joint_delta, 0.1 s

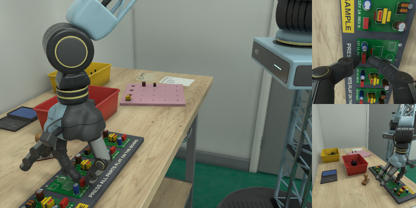R joints -44 52 -13 85 14 44 44, 682 447 48, 1 0 -100, 95 -31 1, 13, tips 0 -20 176, 30 124 157, 0 17 178, -30 122 159. Torso joints 563. Camera 507 962 431, 2 -92 -39, -100 -2 0

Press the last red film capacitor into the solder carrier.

R500501500501500498499490t500505500i500500500m500495500r500503497
